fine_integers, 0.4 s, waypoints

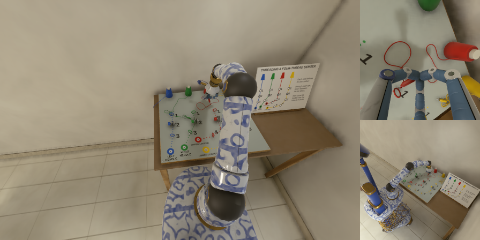R 683 -136 840, 26 0 -96, 46 -88 13, 0, tips 0 -8 133, 6 4 132, -7 4 133. Base. Head -6 51. Camera 16 142 1457, 62 -7 -78, -11 -99 0
68283,-13586,84005,29533,7507,3956,0,0,-787,13306,643,399,13243,-715,404,13314,0,0,0,-1133,8974

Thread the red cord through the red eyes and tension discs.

66970,-15455,82044,29546,7104,4070,0,0,-402,13086,255,190,12955,-313,8,12921,11,3,0,-1115,8973
